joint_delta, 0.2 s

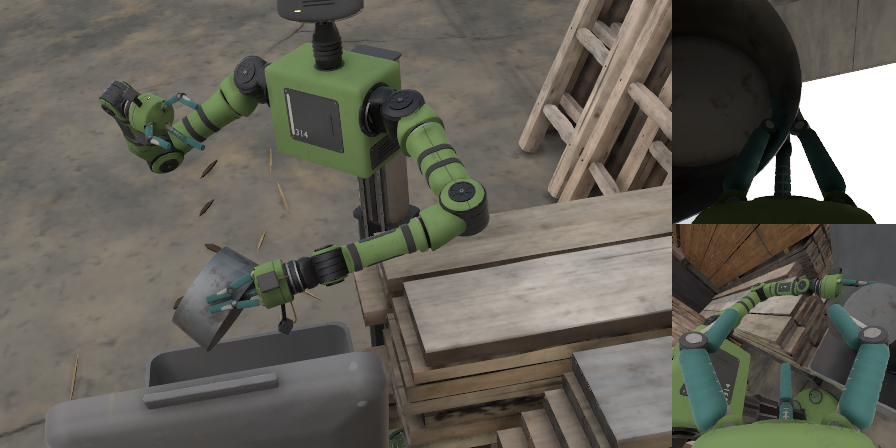R joints 45 38 -5 117 -62 75 -24, 408 -90 1348, 4 99 -12, 100 -4 -1, 102. L joints 72 59 -86 100 -44 2 138, 631 143 1154, 72 -67 -17, 62 74 -26, 9. Torso joints 838. Camera 1444 1189 2194, -62 -55 -57, -60 79 -10

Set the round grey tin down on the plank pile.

R500500501501500500500500 L500501499505360496339491
